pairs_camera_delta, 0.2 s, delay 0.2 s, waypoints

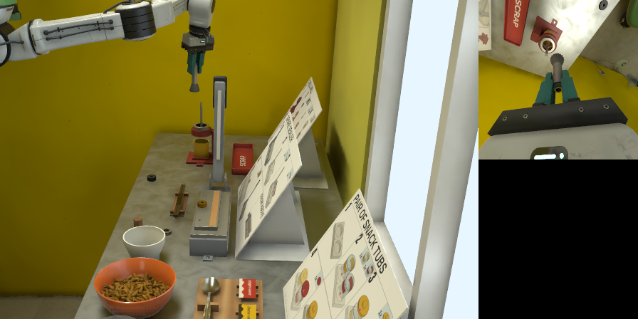R -149 -300 1952, -15 84 51, -80 20 -57, 18. Base. Camera 790, 2 -93 -38

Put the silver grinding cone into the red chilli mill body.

position x=+20 y=+28 z=+41 rotation rx=+0.0 ry=+8.0 rz=+2.8 grip=-10 | base forward=+0 left=+0 turn_left=+0.0
